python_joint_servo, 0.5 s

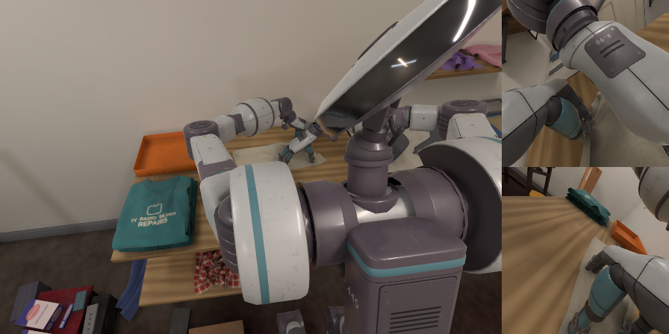R joints 99 41 -95 94 105 -48 -53, 675 -45 799, 1 1 -100, -7 100 1, 119, tips 22 -12 152, 30 125 155, 6 129 154. L joints 99 19 -91 70 106 -51 -51, 784 -101 807, 0 -1 -100, 0 100 -1, 0, tips 22 -49 153, 30 -66 155, 7 -61 153. Torso joints 454. Base. Camera -178 213 1660, 71 -3 -71, -11 -99 -6
right.servo_j([1.725, 0.708, -1.656, 1.648, 1.834, -0.832, -0.920])
right.gripper.move(0.119)
right.move_thumb(0.022, -0.012, 0.152)
right.move_index(0.030, 0.125, 0.155)
right.move_middle(0.006, 0.129, 0.154)
left.servo_j([1.733, 0.335, -1.590, 1.219, 1.849, -0.894, -0.883])
left.gripper.move(0.000)
left.move_thumb(0.022, -0.049, 0.153)
left.move_index(0.030, -0.066, 0.155)
left.move_middle(0.007, -0.061, 0.153)
torso.move(0.454)
base.move(0.000, 0.000, 0.000)

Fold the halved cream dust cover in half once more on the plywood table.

right.servo_j([1.721, 0.713, -1.652, 1.642, 1.839, -0.838, -0.931])
right.gripper.move(0.118)
right.move_thumb(0.021, -0.013, 0.152)
right.move_index(0.030, 0.128, 0.154)
right.move_middle(0.005, 0.133, 0.154)
left.servo_j([1.732, 0.334, -1.590, 1.217, 1.850, -0.894, -0.884])
left.move_thumb(0.026, -0.084, 0.135)
left.move_index(0.028, -0.039, 0.142)
left.move_middle(0.007, -0.052, 0.147)
